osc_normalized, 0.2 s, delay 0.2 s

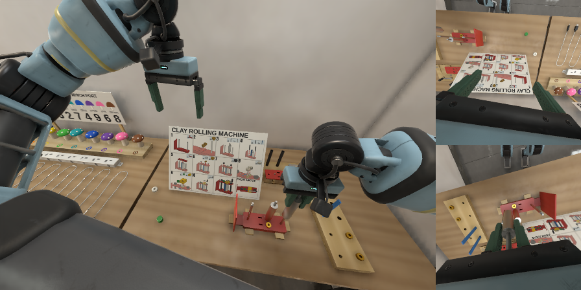R 392 -113 233, 0 0 -100, -17 98 0, 24. L 440 236 434, 0 0 -100, 0 100 0, 110. Base. Camera 136 27 616, 72 24 -65, 31 -95 0

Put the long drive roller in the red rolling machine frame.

[0.003, 0.013, -0.196, 0.000, 0.000, 0.000, 0.74, 0.000, 0.000, 0.000, 0.000, 0.000, 0.000, -1.00, 0.000, 0.000, 0.000]
